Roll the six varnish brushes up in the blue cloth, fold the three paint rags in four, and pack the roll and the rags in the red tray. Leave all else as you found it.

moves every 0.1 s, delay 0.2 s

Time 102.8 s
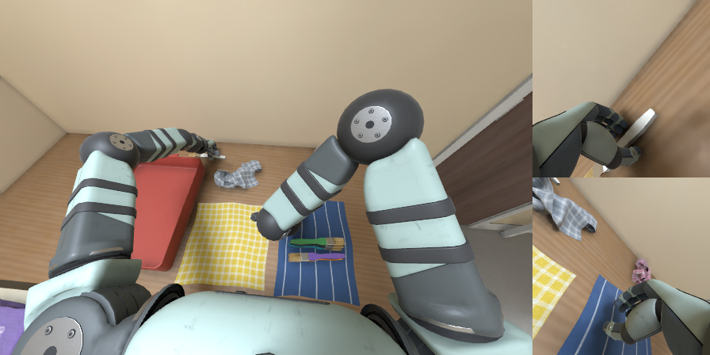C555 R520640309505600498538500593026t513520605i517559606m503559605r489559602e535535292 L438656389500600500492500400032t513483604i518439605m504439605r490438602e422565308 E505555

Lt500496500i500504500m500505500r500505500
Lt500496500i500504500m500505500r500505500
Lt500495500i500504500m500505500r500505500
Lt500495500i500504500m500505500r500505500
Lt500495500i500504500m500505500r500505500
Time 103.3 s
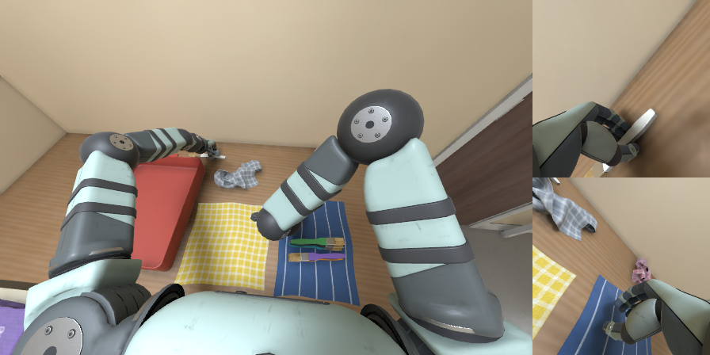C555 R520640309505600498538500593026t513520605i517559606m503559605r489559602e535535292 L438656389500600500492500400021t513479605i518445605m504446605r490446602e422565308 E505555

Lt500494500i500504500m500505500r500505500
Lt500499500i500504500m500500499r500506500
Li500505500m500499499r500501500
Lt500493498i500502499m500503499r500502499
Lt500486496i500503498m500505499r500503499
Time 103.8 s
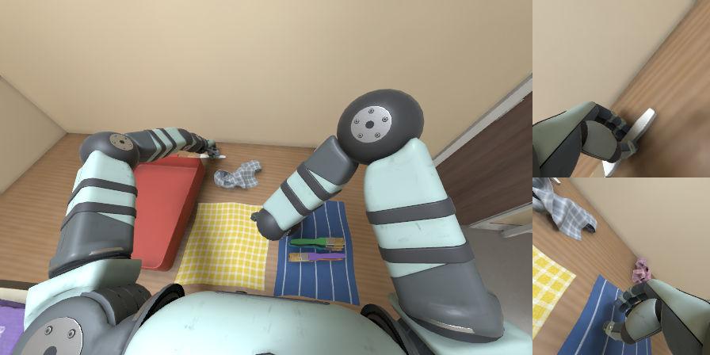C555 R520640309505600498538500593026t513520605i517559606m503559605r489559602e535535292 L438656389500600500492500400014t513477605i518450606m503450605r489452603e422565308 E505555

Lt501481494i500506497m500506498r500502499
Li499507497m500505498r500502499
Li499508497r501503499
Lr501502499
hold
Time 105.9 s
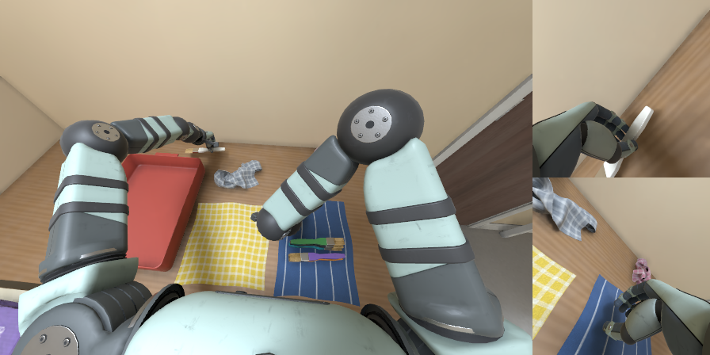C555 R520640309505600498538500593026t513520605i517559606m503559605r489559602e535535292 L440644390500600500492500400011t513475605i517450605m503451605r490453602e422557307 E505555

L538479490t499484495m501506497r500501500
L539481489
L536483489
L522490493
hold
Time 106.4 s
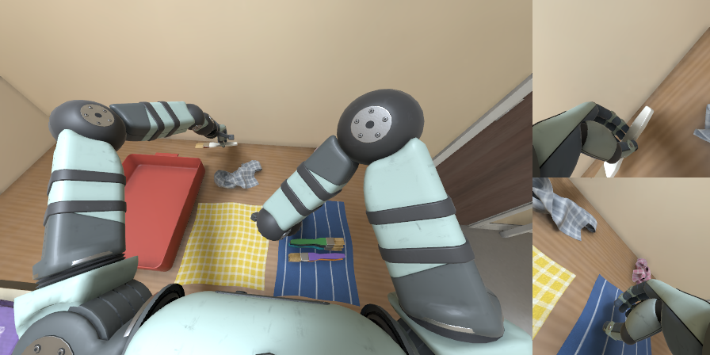C555 R520640309505600498538500593026t513520605i517559606m503559605r489559602e535535292 L458632386500600500492500400011t513475605i517450605m504452605r490453602e428547306 E505555

L501499499
hold
hold
B495495500
B485488500
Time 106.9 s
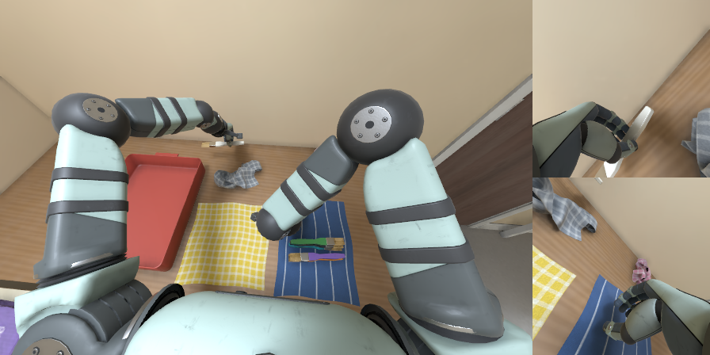C555 R520640309505600498538500593026t513520605i517559606m503559605r489559602e535535292 L463630385500600500492500400011t513475605i517450605m504452605r490453602e431545306 E505555

B474479499
B466472499
B459466499
B455462499
B453461499
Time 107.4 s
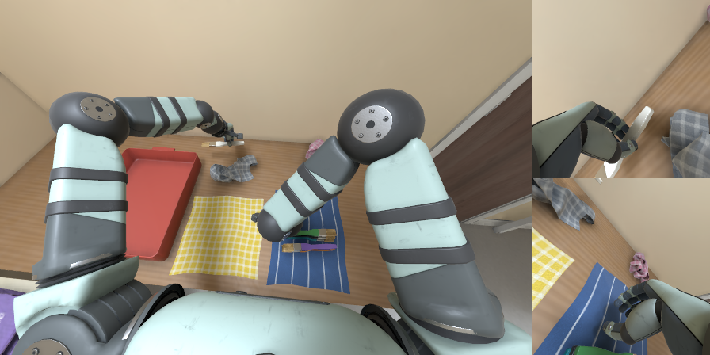C555 R521639308505600498538500593026t513520605i517559606m503559605r489559602e536535290 L464630384500600500492500400011t513475605i517450605m504452605r490453602e432544305 E505555

B454462499
B458465499
B464469500
B471476500
B480484500
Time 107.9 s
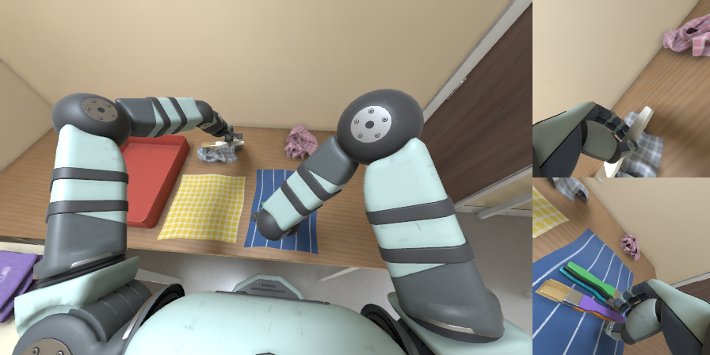C555 R520639309505600498538500593026t513520605i517559606m503559605r489559602e534536293 L463629385500600500492500400011t513475605i517450605m504452605r490453602e431545307 E505555

B490492499
hold
hold
L499500499t498485495r500502499
hold
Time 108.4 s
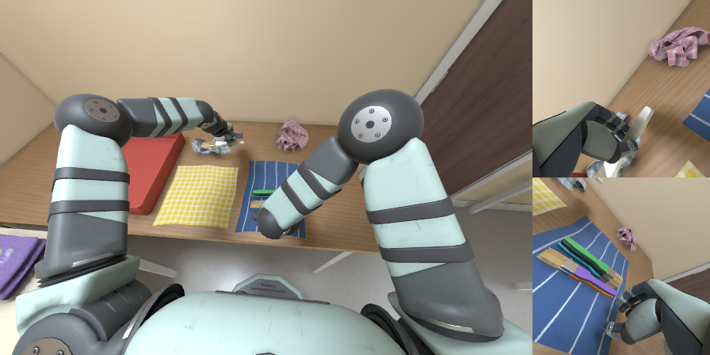C555 R520640310505600498538500593026t513520605i517559606m503559605r489559602e535536293 L463630385500600500492500400011t513475605i517450605m504452605r490453602e431545308 E505555

hold
hold
hold
hold
R512500503500497501500 L508501484500501500500
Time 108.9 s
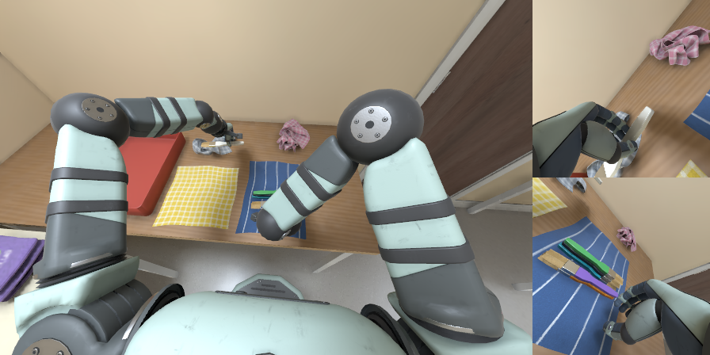C555 R520639309505600498538500593026t513520605i517559606m503559605r489559602e535535292 L463630384500600501492501400011t513475605i517450605m504452605r490453602e431545307 E505555

R524500506500493501500 L516502467
R530501506501491501500 L522502460500501500500
R530501507501491502500 L523503459500502500500
R529501507500491502500 L524504460500502500500
R529502507500490501500 L524505460500502501500
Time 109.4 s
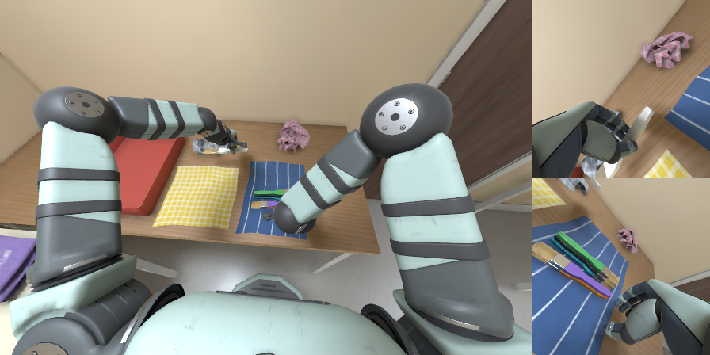C555 R529640311504600499530500595026t513520605i517559606m503559605r489559602e545534293 L469631373500600500491500400011t513475605i517450605m504452605r490453602e430541304 E505555

R530502507501489501500 L527505461500502501500
R529502505501489502500 L529505462500502500500
R527502503500488502500e573513480 L530506464500502500500e520501504
R525501501500488501500e571516473 L531506467499502500500i501507498m500507497
R524502499501490501500e559517470 L534506470499502500500
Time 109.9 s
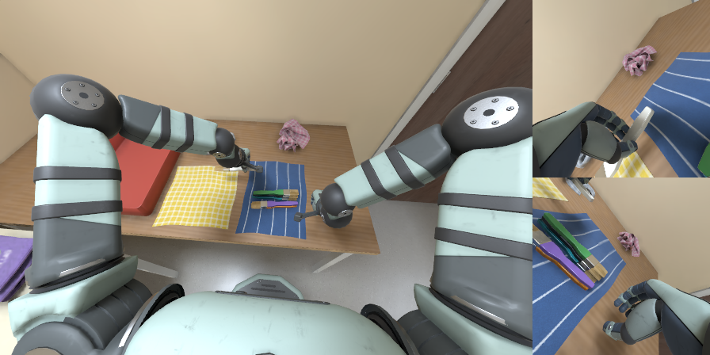C555 R544641315501600499511500599026t513520605i517559606m503559605r489559602e575536291 L482634352500600501487501401011t513475605i517450605m504452605r490453602e436537304 E505555

R522502497501492500500e548516470 L537506472
R520502496501492500500e540516470 L539506473
R519503495500493500500e533515471 L540506475
R517503496500494499500 L536506479
R513502497500494499500 L530507483
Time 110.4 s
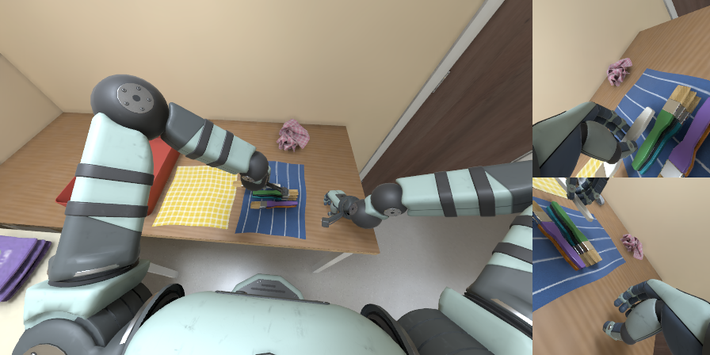C555 R557643315500600500493500600026t513520605i517559606m503559605r489559602e605544275 L502638336500600500484500401011t513475605i519450605m504452605r490453602e454538305 E505555

R507501498500494500500 L519507489
R502500498500495500500 L509508494t500484496i499506498
L502509498
L499511499
L499511499
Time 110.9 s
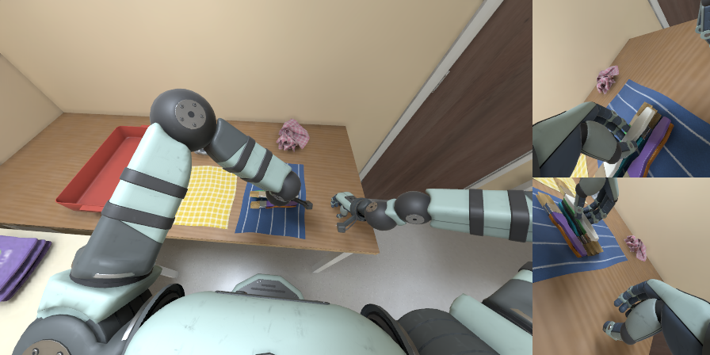C555 R563644314500600500483500598026t513520605i517559606m503559605r489559602e614549265 L516642329500600500485500401011t513475605i518450605m504452605r490453602e469542304 E505555

L499510499
L499506499
hold
hold
hold
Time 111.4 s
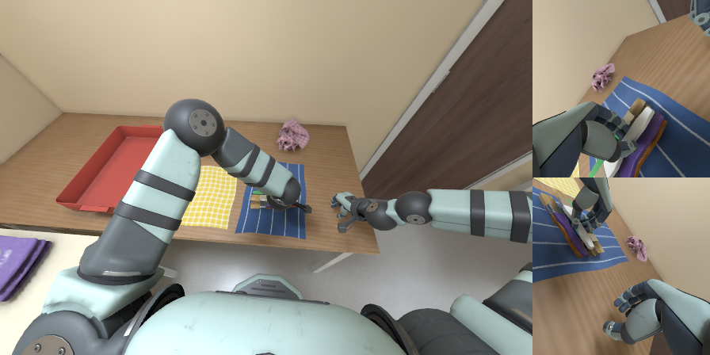C555 R563644314500600500482500598026t513520605i517559606m503559605r489559602e615549264 L516647328500600500484500401011t513475605i518450605m504452605r490453602e471546305 E505555

hold
hold
L498499500
L497499500
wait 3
L499500498
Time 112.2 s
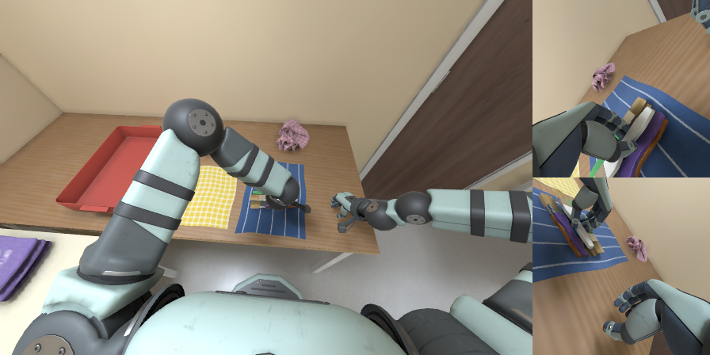C555 R563644314500600500482500598026t513520605i517559606m503559605r489559602e615549265 L515647329500600500485500401011t513475605i518450605m504452605r490453602e471546305 E505555

L499501496501499500500
L500502495501498500500
L500502495500497500500
L499502496
L499501497500498500500
L499501498
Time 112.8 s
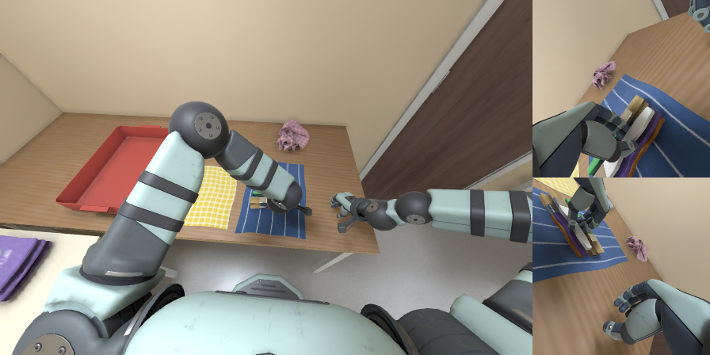C555 R563644314500600500482500598026t513520605i517559606m503559605r489559602e615549265 L515648327500600500488500401011t513475605i518450605m504452605r490453602e472547305 E505555

L499502499
L499503500
L499502499m500508496r500501500
L499502499
L499502499
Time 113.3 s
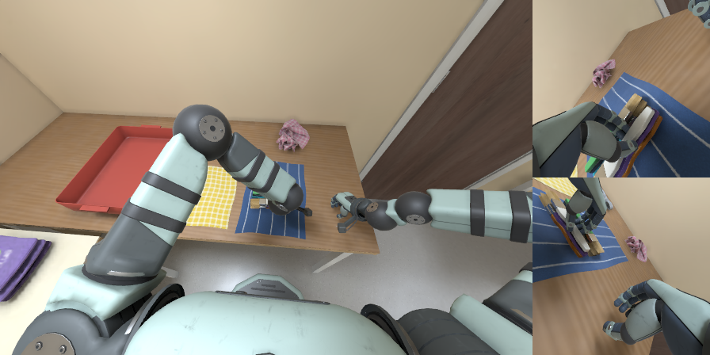C555 R563644314500600500482500598026t513520605i517559606m503559605r489559602e615549265 L515650327500600500489500401011t513475605i518450605m504452605r490453602e474548305 E505555

L499502499
hold
hold
hold
hold
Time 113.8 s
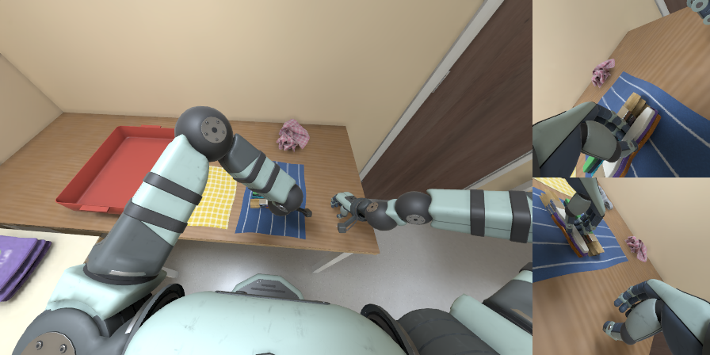C555 R563644314500600500482500598026t513520605i517559606m503559605r489559602e615549265 L515651327500600501489500401011t513475605i518450605m503452605r489453603e474549305 E505555

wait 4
Lt500491498i500504499m501504498
Lt500499500i500501500m500501500r500501500
Lt500501500i500499500m500499500r500499500
hold
Lt500500499i500499500m500499500r500498500
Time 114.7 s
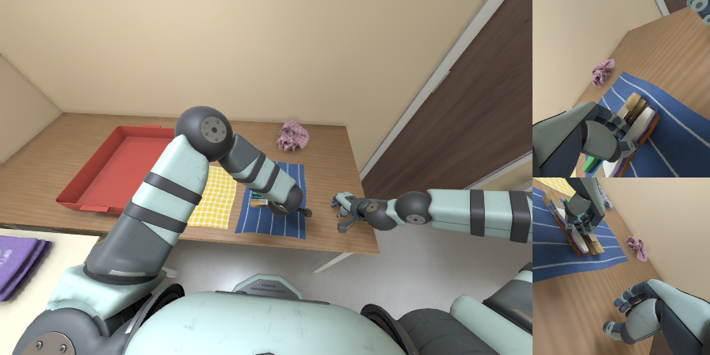C555 R563644314500600500482500598026t513520605i517559606m503559605r489559602e615549265 L515651327500600500489500401013t513476605i518450605m503452605r489453603e474549305 E505555

Lt500501500i500499500m500499500r500498500
Lt500504500i500495500m500495500r500495500
Lt500503500m500494500r500492500
Lt500500499
hold
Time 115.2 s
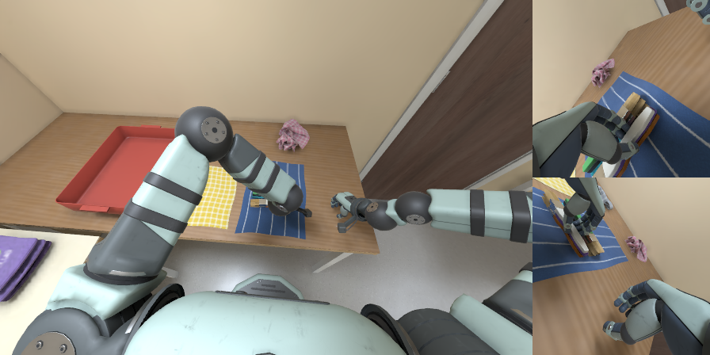C555 R563644314500600500482500598026t513520605i517559606m503559605r489559602e615549265 L515651327500600500489500401018t513478605i518447605m503449605r489450603e474549305 E505555

hold
Lt500499500
hold
hold
L499497499
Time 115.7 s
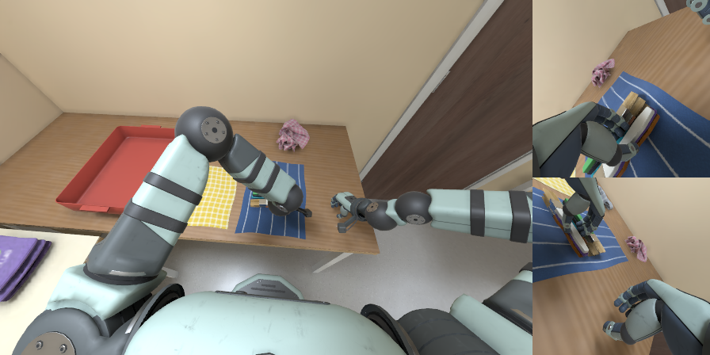C555 R563644314500600500482500598026t513520605i517559606m503559605r489559602e615549265 L515651327500600500489500401022t513478604i518444605m503444605r489443603e474549305 E505555

L499494499
L499491499
L499490499
L499490499
L499490499
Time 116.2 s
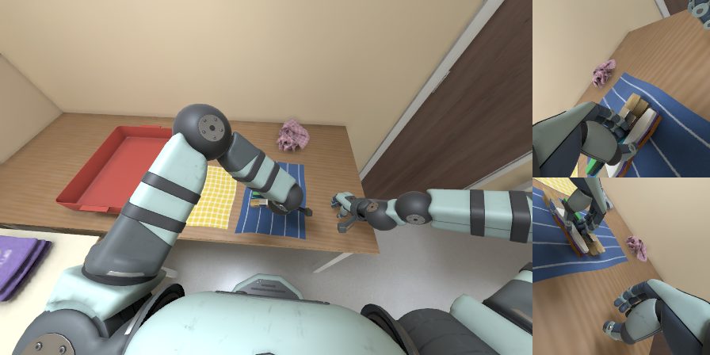C555 R563644314500600500482500598026t513520605i517559606m503559605r489559602e615549265 L515649326500600500489500401021t513478605i518444605m503444605r489443603e473547304 E505555

L499491499
hold
hold
hold
L499500500501499500500t499503500i500497500m500496500r500497499
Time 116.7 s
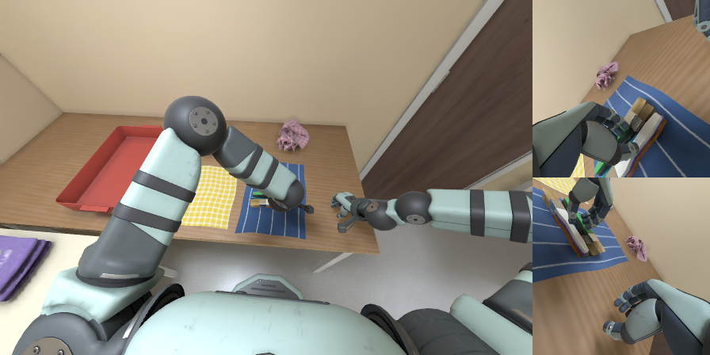C555 R563644314500600500482500598026t513520605i517559606m503559605r489559602e615549265 L515644327500600501489500401021t513478605i518444605m503444605r489443603e472544304 E505555

L498499501502499500500t499506500i500494500m500493500r500494499
L498499501503499499500t500509500i500491500m500490500r500491500
L497498502503499499500t500511500i500489500m500489500r500489500
L497499502503499500500t500512500i500489500m501489500r500489500
L498499502503499500500t500512500i500489500m501489500r500489500
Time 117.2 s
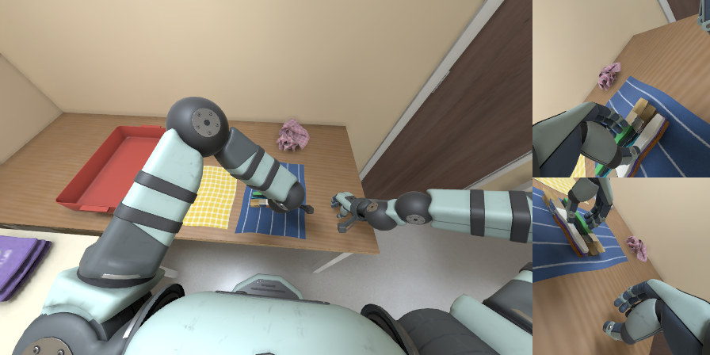C555 R563644314500600500482500598026t513520605i517559606m503559605r489559602e615549265 L515644327500600504490504401036t513485605i518436605m503436605r489436602e473544303 E505555

L498499501503499499500t500512500i500489500m500489500r500489500
L497498501504499499500t500512500i500489500m500489500r500489500
L497499502504499500500t500511499i500489499m500489500r500491500
L497499502504499500500t500509499i500491499m500490500r500490500
L497499502503499500500r500494500
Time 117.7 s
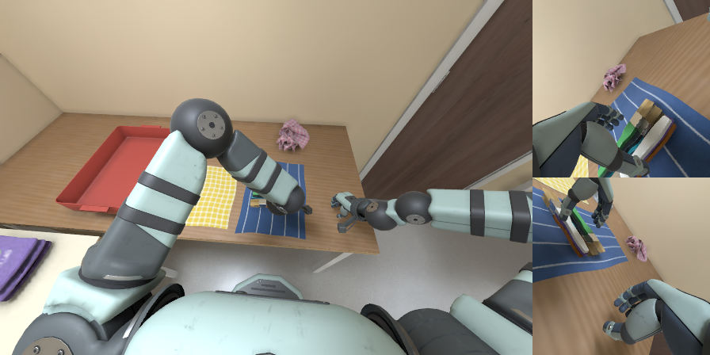C555 R563644314500600500482500598026t513520605i517559606m503559605r489559602e615549265 L514644329501600510492510401073t512504605i518418606m503418605r489418602e475545303 E505555

L497498502503499500500r500496500
L498498502503499499500e500505502
L498499501503499499500e498507504
L497499502503499500500e499507503
L497499502503499500500e499507503
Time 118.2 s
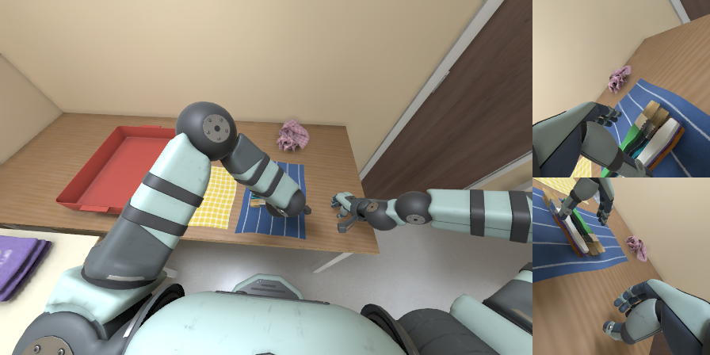C555 R563644314500600500482500598026t513520605i517559606m503559605r489559602e615549265 L513644331501599516494516401081t512510603i518411604m503410605r489410602e476546303 E505555

L498499501503499500500e500506502
L498498501503500500500
hold
hold
hold
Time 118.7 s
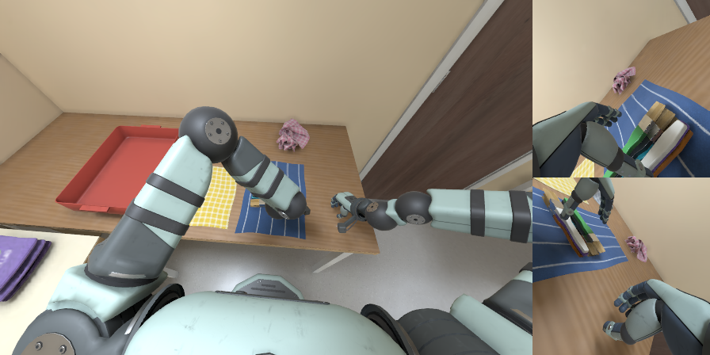C555 R563644314500600500482500598026t513520605i517559606m503559605r489559602e615549265 L512643332501598521495521402081t512510603i518411604m503410605r489410602e476548304 E505555

hold
L499501499
L499503499
L499504499
L499504499
L499505499
L499505499
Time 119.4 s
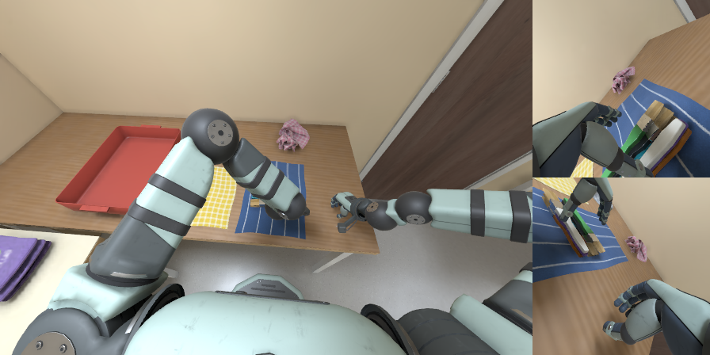C555 R563644314500600500482500598026t513520605i517559606m503559605r489559602e615549265 L513644332501598521495521402081t512510603i518411604m503410605r489410602e477549304 E505555

L499505499
L499505499500499499500
L499505499
L499505499500500500500
L499505499
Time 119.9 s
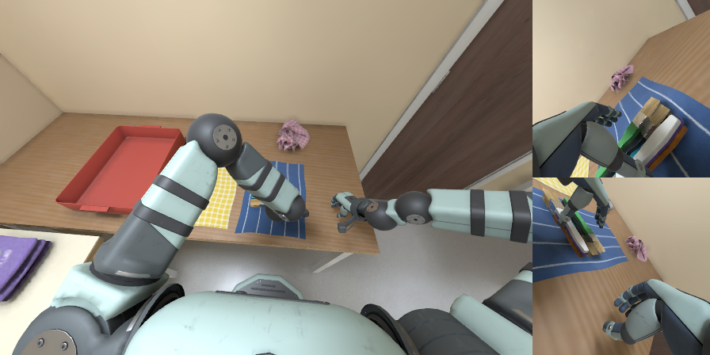C555 R563644314500600500482500598026t513520605i517559606m503559605r489559602e615549265 L513648332501598521496521402081t512510603i518411604m503410605r489410602e478552304 E505555

L499505499
L499505499
L499505499
L499505499
L499504499
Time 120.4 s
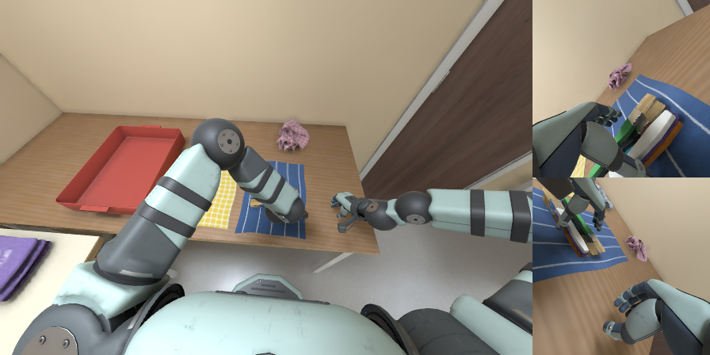C555 R563644314500600500482500598026t513520605i517559606m503559605r489559602e615549265 L513651332501598521496521402081t512510603i518411604m503410605r489410602e478554304 E505555

L499504499
L499503499
hold
hold
hold
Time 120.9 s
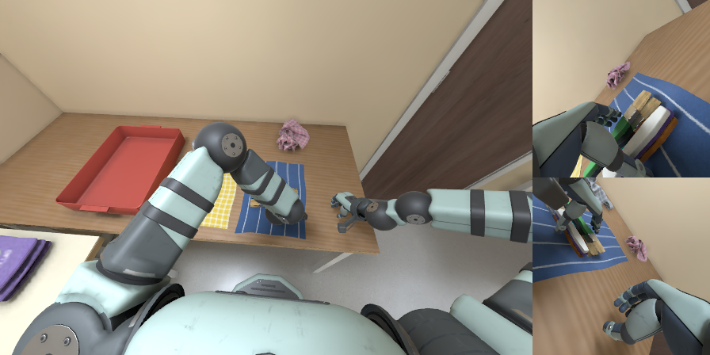C555 R563644314500600500482500598026t513520605i517559606m503559605r489559602e615549265 L513653332501598521496521402081t512510603i518411604m503410605r489410602e479556304 E505555

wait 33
Lt500494501i499504501m500502500r500502500
Lt500490501i499508501m500506500r500506500
Lt500488501i500510501m500509500r500509500
Lt500488500i500510500m500510500r500510500
Lt500489500i500510500m500510500r500510500
Lt500489500i500511500m500511500r500511500
Lt500499500i500511500m500511500r500511500
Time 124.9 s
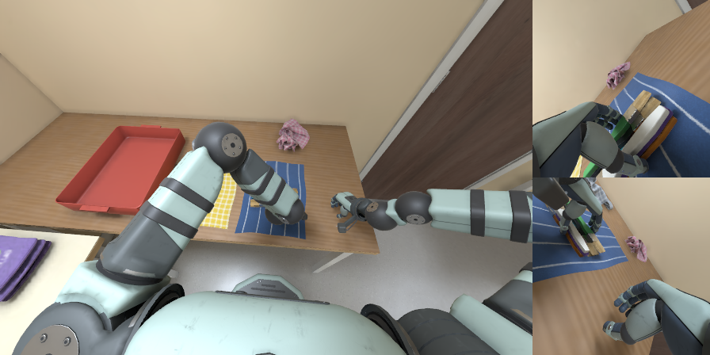C555 R563644314500600500482500598026t513520605i517559606m503559605r489559602e615549265 L513653332501598521496521402064t513498605i518422606m503419605r489419602e479556304 E505555

Li500504500m500511500r500510500
Li500504500m500505500r500505500
Lt500499500i500501500m500500499r500504500
Lt500493500i500504500m500499500
Lt500498500i500502500m500502500
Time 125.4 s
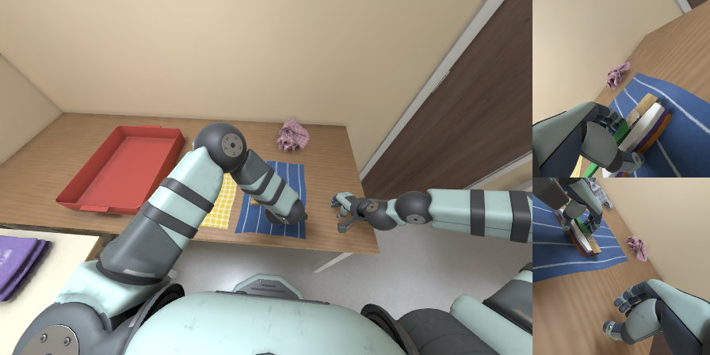C555 R563644314500600500482500598026t513520605i517559606m503559605r489559602e615549265 L513653332501598521496521402046t513493604i517434606m504435605r489434602e479556304 E505555

Lt500497500i500501500
Lt500496500i500502500m500501500r500503500
Lt500494500i500504500r500504500
Lt500493499i500505499m500501499r500504500
Li500505499m500502500r500504500
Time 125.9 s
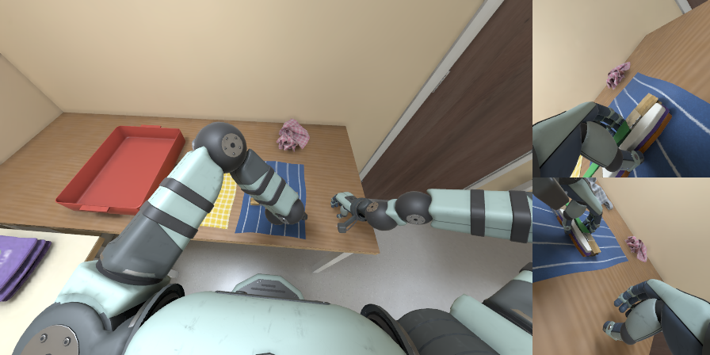C555 R563644314500600500482500598026t513520605i517559606m503559605r489559602e615549265 L513653332501598521496521402041t513490605i517436606m504436605r489437602e479556304 E505555

Lt500494499i500505499m500502500
L499500500
Lt500497500i500499500m500499500r500494500
L499499500t500496500m500499500
Lt500495500
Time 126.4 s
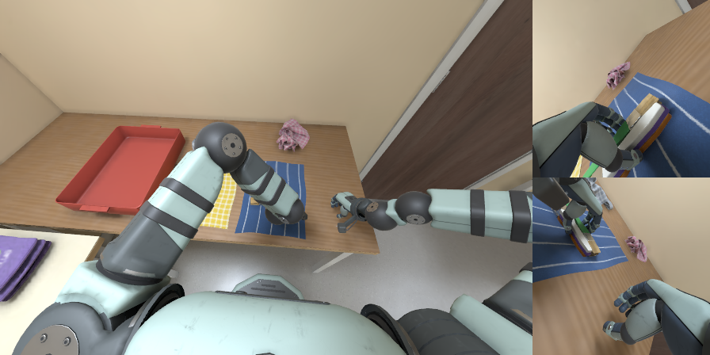C555 R563644314500600500482500598026t513520605i517559606m503559605r489559602e615549265 L513653332501598521496521402038t512488604i518437605m504437605r489442603e479557304 E505555

hold
L499500500t500495500
Lm500501500
Lt500495500i500502499
Li500503499
